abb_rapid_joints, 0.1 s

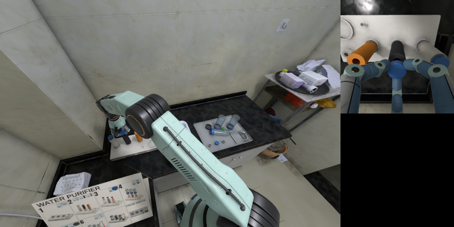R joints -35 55 60 -4 61 -23, 529 378 191, 0 0 -100, 51 86 0, 26, tips 0 -21 146, 18 10 146, -19 10 145. Torso joints 306. Base. Head -16 48. Camera 46 189 827, 65 -18 -74, -27 -96 0
MoveAbsJ [-35.1,55.2,59.8,-3.7,60.7,-22.9], vmax, fine, tool0;
g_MoveTo 25.8;
Set_thumb [0.0,-21.0,145.9];
Set_index [18.1,9.7,145.7];
Set_middle [-18.6,10.3,145.4];
Set_torso [306.5];
Set_base [0.0,0.0,0.0];
Set_head [-15.7,47.6];

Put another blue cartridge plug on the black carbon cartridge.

MoveAbsJ [-35.0,56.1,60.0,-3.7,59.7,-22.9], vmax, fine, tool0;
g_MoveTo 10.5;
Set_thumb [0.0,-4.8,138.2];
Set_index [0.8,-2.0,135.6];
Set_middle [-1.3,-1.3,135.4];
Set_base [0.2,0.2,0.0];
